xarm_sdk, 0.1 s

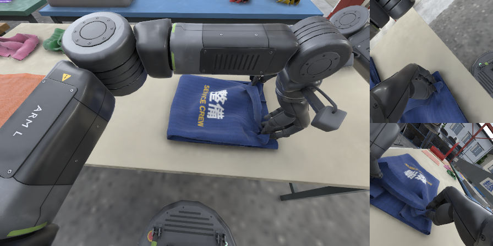R 594 -198 845, 0 26 -97, 0 97 26, 0, tips 16 38 124, 21 52 126, 3 48 125, -12 47 122, -28 49 109. L 397 -191 845, 0 34 -94, 0 94 34, 0, tips 16 -45 123, 24 -58 125, 4 -52 125, -12 -49 122, -28 -51 109. Base. Head 5 44. Camera 193 4 1192, 53 6 -85, 8 -100 -2
right.set_servo_cartesian([594.4, -198.2, 845.2, 165.1, 0.0, 179.8])
right.set_gripper_position(0)
right.move_thumb(15.8, 38.2, 123.8)
right.move_index(21.3, 51.7, 126.1)
right.move_middle(3.2, 47.9, 125.3)
right.move_ring(-12.4, 47.3, 121.9)
right.move_little(-27.6, 49.3, 109.2)
left.set_servo_cartesian([396.5, -190.9, 844.9, 159.9, -0.1, 179.9])
left.set_gripper_position(0)
left.move_thumb(16.1, -45.3, 123.3)
left.move_index(23.6, -58.5, 125.4)
left.move_middle(4.0, -51.9, 125.0)
left.move_ring(-12.5, -49.0, 121.6)
left.move_little(-28.0, -50.9, 109.2)
base.move(0.0, 0.0, 0.0)
head.move(4.9, 43.9)

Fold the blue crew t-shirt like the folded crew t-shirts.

right.set_servo_cartesian([594.6, -200.6, 844.7, 166.6, 0.0, 179.8])
right.move_thumb(18.8, 66.2, 110.8)
right.move_index(19.3, 36.7, 119.1)
right.move_middle(4.2, 46.9, 122.3)
right.move_ring(-13.4, 56.4, 122.9)
right.move_little(-30.6, 57.3, 111.2)
left.set_servo_cartesian([396.7, -194.5, 844.5, 161.8, 0.1, 179.9])
left.move_thumb(19.1, -69.3, 109.3)
left.move_index(20.6, -45.4, 119.4)
left.move_middle(4.0, -50.9, 122.0)
left.move_ring(-13.5, -58.0, 122.6)
left.move_little(-30.0, -58.9, 111.2)
base.move(-0.1, 0.2, 0.0)
